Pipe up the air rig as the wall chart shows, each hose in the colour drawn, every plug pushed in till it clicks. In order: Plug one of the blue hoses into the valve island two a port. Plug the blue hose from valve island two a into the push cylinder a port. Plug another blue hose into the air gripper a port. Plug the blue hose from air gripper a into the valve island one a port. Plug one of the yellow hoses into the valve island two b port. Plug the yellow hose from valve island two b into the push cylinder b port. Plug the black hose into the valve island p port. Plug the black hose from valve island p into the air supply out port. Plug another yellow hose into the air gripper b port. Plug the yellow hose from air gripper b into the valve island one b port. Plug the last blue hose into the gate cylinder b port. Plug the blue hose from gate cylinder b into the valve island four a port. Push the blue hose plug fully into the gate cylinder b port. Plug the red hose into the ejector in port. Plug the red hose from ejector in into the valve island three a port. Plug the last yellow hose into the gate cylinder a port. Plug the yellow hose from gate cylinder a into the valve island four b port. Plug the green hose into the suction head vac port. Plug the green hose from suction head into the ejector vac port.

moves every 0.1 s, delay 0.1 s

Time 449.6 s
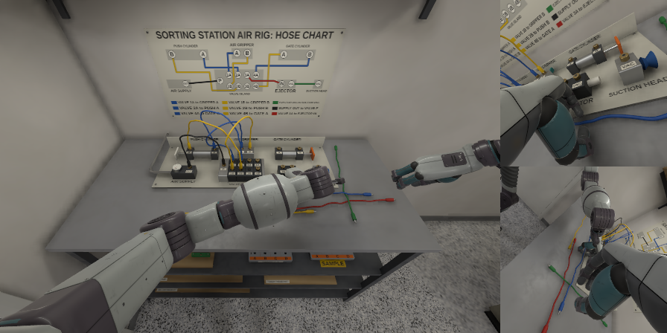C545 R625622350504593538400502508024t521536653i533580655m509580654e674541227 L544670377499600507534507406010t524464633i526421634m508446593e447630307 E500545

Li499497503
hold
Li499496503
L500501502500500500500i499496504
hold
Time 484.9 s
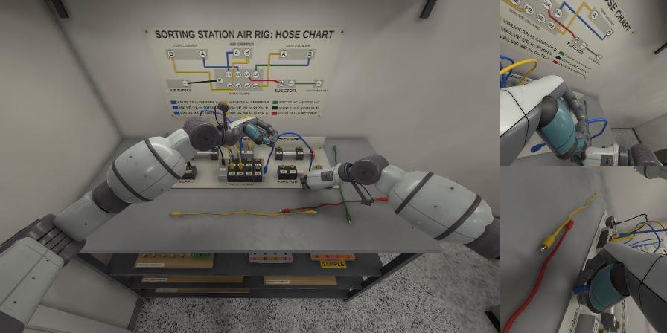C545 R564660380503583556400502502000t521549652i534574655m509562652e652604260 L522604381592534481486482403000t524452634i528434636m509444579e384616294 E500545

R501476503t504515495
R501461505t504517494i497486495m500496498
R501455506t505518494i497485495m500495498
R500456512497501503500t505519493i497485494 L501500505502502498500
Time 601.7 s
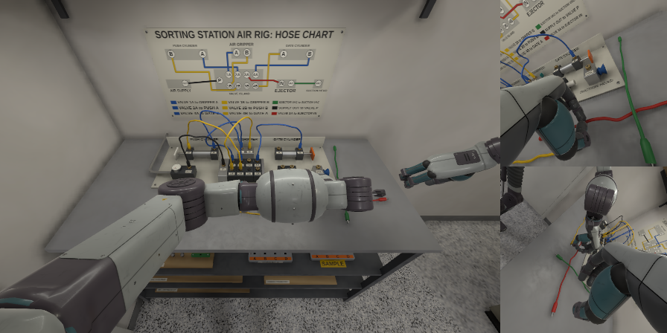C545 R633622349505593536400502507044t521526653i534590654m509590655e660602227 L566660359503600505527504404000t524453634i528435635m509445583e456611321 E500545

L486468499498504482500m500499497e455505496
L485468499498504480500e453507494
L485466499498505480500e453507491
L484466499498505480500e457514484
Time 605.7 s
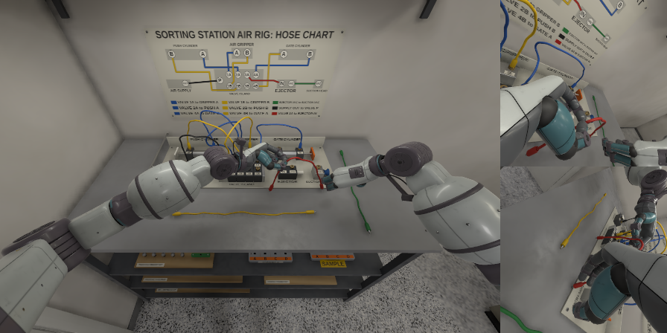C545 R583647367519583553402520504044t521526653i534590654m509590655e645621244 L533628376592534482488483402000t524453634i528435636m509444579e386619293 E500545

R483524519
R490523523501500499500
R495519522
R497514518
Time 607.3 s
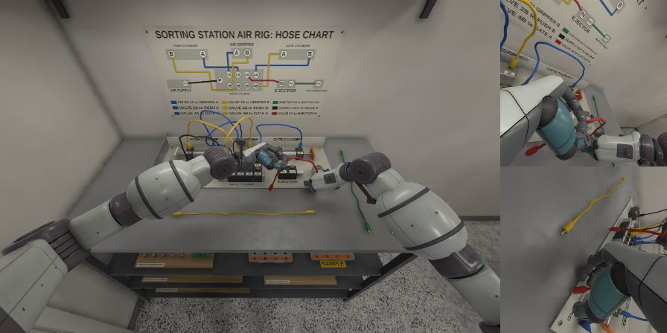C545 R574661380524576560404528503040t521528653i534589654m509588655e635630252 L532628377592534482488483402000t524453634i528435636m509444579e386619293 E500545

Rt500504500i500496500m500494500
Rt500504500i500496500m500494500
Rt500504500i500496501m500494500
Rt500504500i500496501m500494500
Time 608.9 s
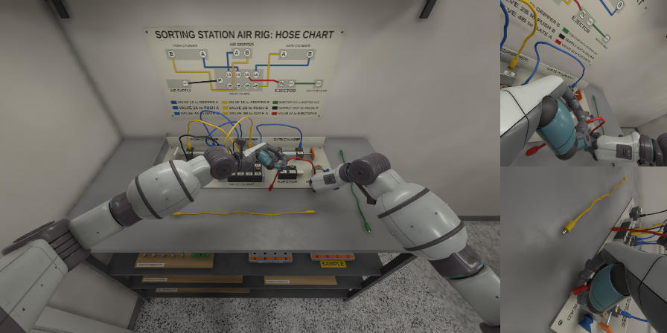C545 R575661380524576560404528503000t520548652i535573655m508561652e635630252 L532628376592534482488483402000t524453634i528435636m509444579e386619293 E500545

Rt504519493i497486495
Rt504520493i497485495
hold
R499497500
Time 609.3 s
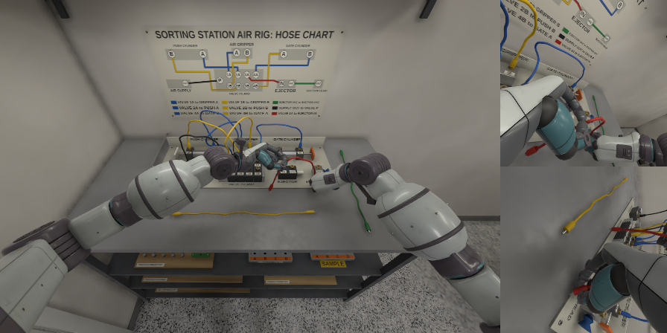C545 R575661380524576560404528503000t520548652i534573655m508560652e635630252 L532628377592534482488483402000t524453634i528435636m509444579e386619293 E500545

R497484500
R495469500e501495510
R492456501e500493516
R487452501499501501500 L498500501500501500500
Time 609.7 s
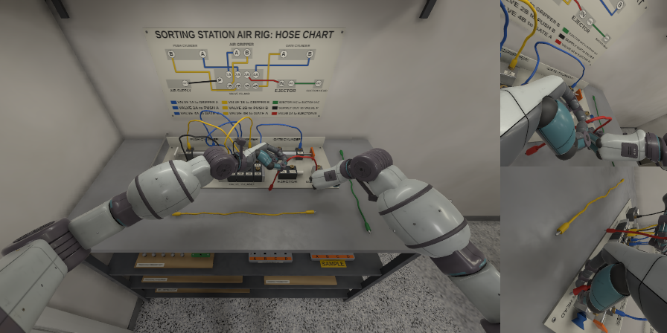C545 R574655380525576561404528503000t520548652i534573656m508560652e636629253 L532628376592534482488483402000t524453634i528435636m509444579e386619293 E500545

R481457503497501504500 L490496508503503498500
R476468504494502509500 L481491516507505495500
R474481505492502512500 L474488522508506494500e488487502
R476489505492502512500 L473486524509507494500e499505495
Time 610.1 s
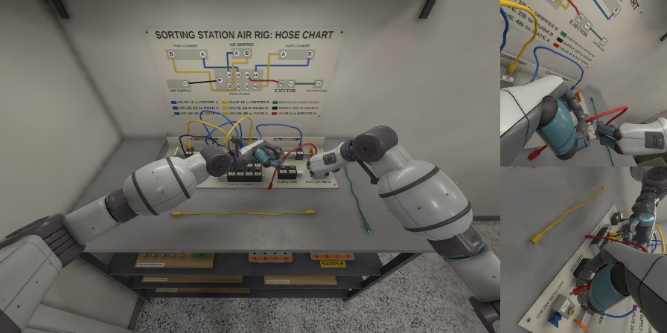C545 R566638380521580557403523504000t520549652i534573656m508560652e633627263 L529626379593532480483488402000t524453634i528435636m509444579e383614295 E500545

R476495505492502513500 L473486525509507493500e513526487
R471495506491502515500 L471483527511508492500e523534486
R468496507490503517500 L469483527511508491500e527530491
R469498509490503517500 L470484525511508491500e524520498
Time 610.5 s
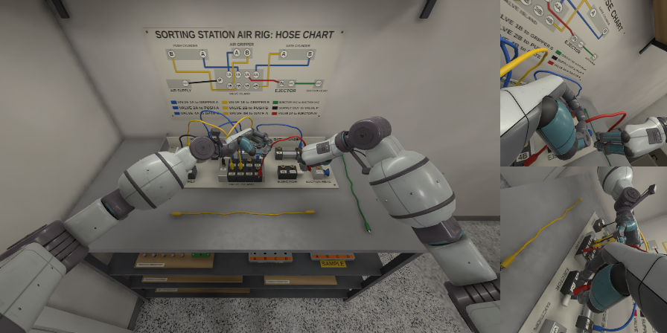C545 R555635382506588546400504505000t520549652i534573656m508560652e626630270 L517620389593527474473503404000t524453634i528435636m509444579e386621291 E500545

R472501512491503516500 L475487521509507493500e521512504
R475505517492502513500 L482491517507505495500e517507506
R479509524495501510500 L488493512505503496500
R486514530 L494496506
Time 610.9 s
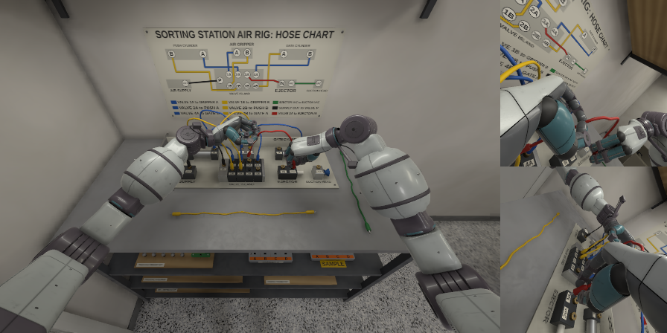C545 R542635386487593534402483510000t520549652i534573656m508560652e615634276 L507614398593521469465518408000t524453634i528435636m509444579e395627292 E500545

R493517531
R498513527
R500510518
R500505509
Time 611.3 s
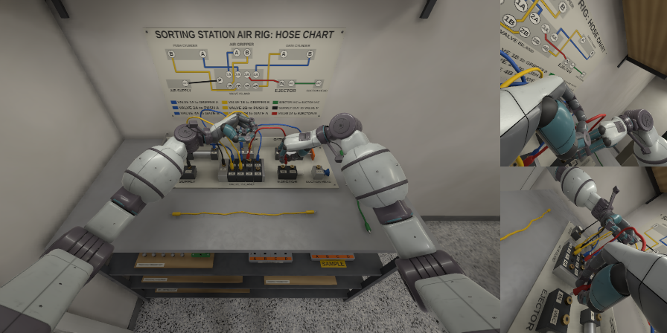C545 R538641398483593532403479510000t520549652i534573656m508560652e608634284 L505613399593520468464521409000t524453634i528435636m509444579e397627292 E500545

R501502502500501500500 L500500499500501500500
hold
hold
hold
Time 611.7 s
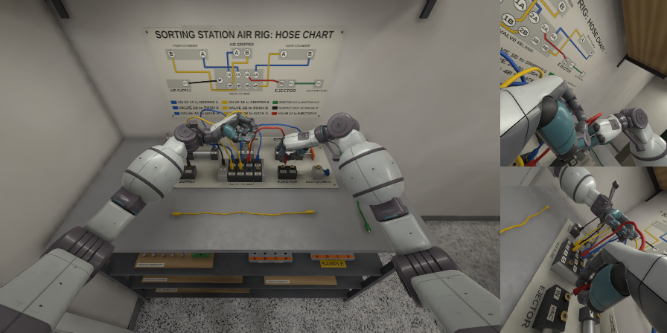C545 R538642400483593532403479511000t520549652i534573656m508560652e607634285 L505613399592520467463521409000t524453634i528435636m509444579e397627293 E500545

hold
hold
hold
hold
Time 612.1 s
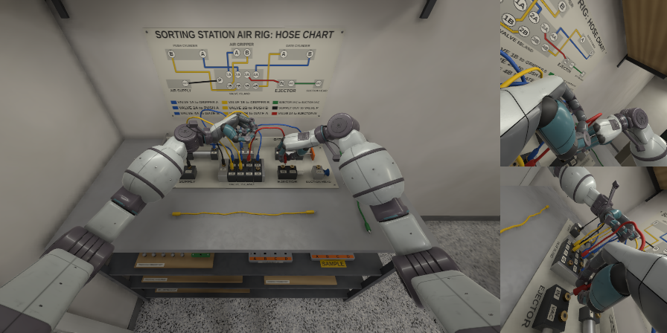C545 R538642400483593532403479511000t520549652i534573656m508560652e607634285 L505613399592520467463521409000t524453634i528435636m509444579e397627293 E500545

hold
hold
hold
hold
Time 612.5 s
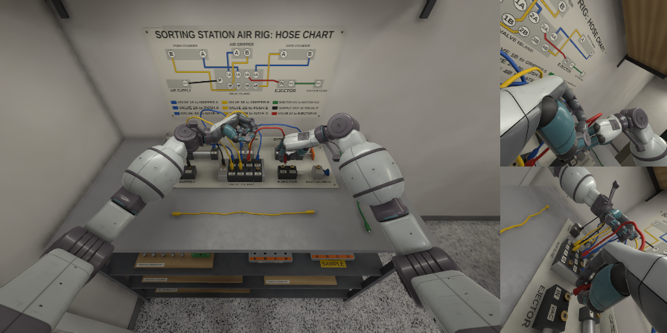C545 R538642400483593532403479511000t520549652i534573656m508560652e607634285 L505613399592520467463521409000t524453634i528435636m509444579e397627293 E500545

hold
hold
hold
hold
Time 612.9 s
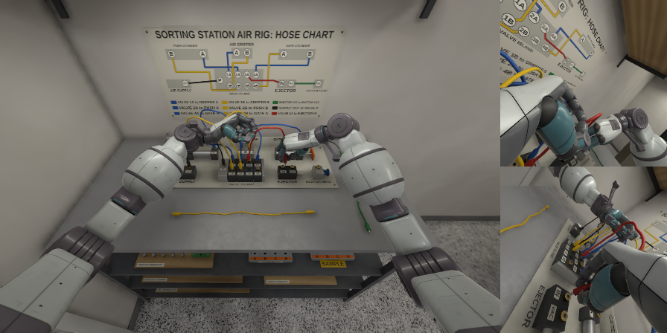C545 R538642400483593532403479511000t520549652i534573656m508560652e607634285 L505613399592520467463521409000t524453634i528435636m509444579e397627293 E500545

hold
hold
hold
hold
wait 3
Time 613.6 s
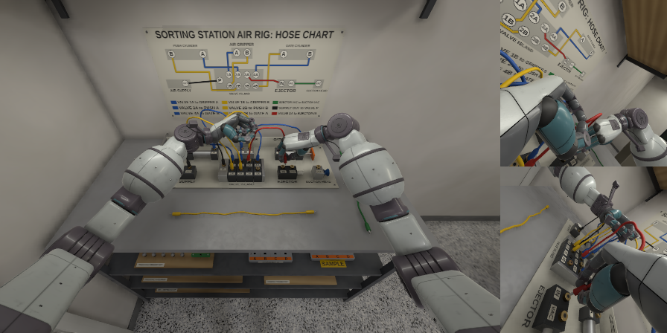C545 R538642400483593532403479511000t520549652i534573656m508560652e607634285 L505613399592520467463521409000t524453634i528435636m509444579e397627293 E500545

hold
hold
hold
hold
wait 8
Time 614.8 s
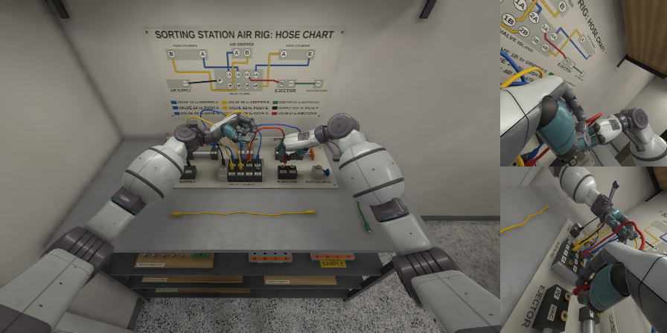C545 R538642400483593532403479511000t520549652i534573656m508560652e607634285 L505613399592520467463521409000t524453634i528435636m509444579e397627293 E500545

hold
hold
hold
hold
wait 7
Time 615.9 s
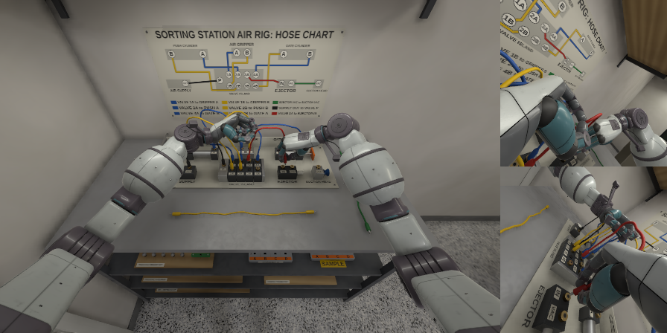C545 R538642400483593532403479511000t520549652i534573656m508560652e607634285 L505613399592520467463521409000t524453634i528435636m509444579e397627293 E500545

hold
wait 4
R500501500501500501500
R502503499504500503500
R503505498506500505500
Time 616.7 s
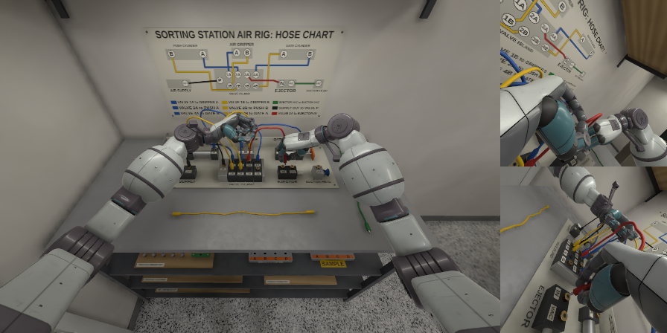C545 R538642400482593533403478511000t520549652i534573656m508560652e607634284 L505613399592520467463521409000t524453634i528435636m509444579e397627293 E500545

R504506497507500507500
R504506497507500507500
R503506498506500505500
R500504500504500503500
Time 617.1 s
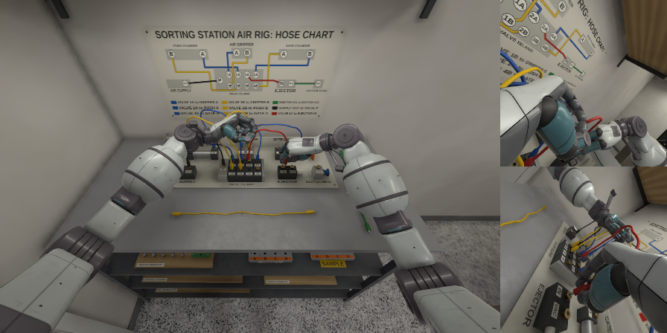C545 R539645399474587541406468508000t520549652i534573656m508560652e607638278 L505613399592520467463521409000t524453634i528435636m509444579e397627293 E500545

R498502502
R497503503
R497502503
R497502502
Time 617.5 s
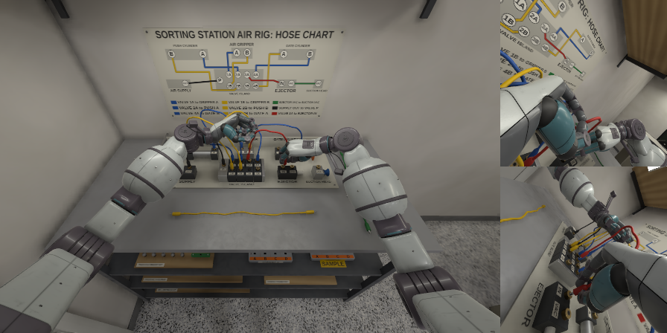C545 R539646400473586544406466507000t520549652i534573656m508560652e606640276 L505613399592520467463521409000t524453634i528435636m509444579e397627293 E500545

R498502502
R498502502
R498502502
R498502502
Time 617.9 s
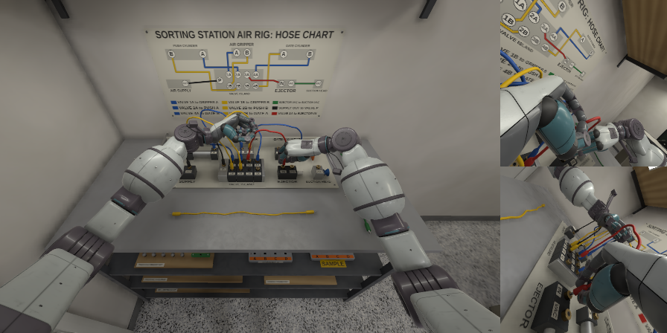C545 R538646401473586544406466507000t520549652i534573656m508560652e605640277 L505613399592520467463521409000t524453634i528435636m509444579e397627293 E500545

R498502502
R498502502
R500500500
R501499499
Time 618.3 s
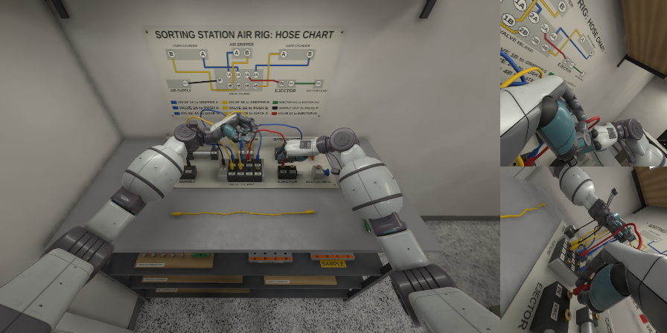C545 R537647402473586543406466507000t520549652i534573656m508560652e604640277 L505613399592520467463521409000t524453634i528435636m509444579e397627293 E500545

hold
hold
hold
hold
R499501501
